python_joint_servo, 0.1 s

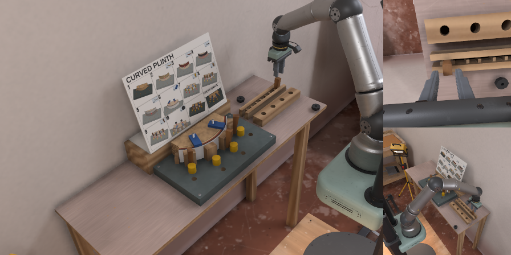R joints 23 32 5 92 -3 56 -17, 564 -181 965, 0 0 -100, -1 100 0, 28. Torso joints 506. Base. Camera -337 1166 1958, 58 -52 -63, -71 -70 -7
arm.servo_j([0.399, 0.562, 0.090, 1.602, -0.054, 0.980, -0.300])
arm.gripper.move(0.028)
torso.move(0.506)
base.move(0.000, 0.000, 0.000)

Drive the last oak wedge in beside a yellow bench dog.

arm.servo_j([0.397, 0.565, 0.089, 1.607, -0.055, 0.971, -0.298])
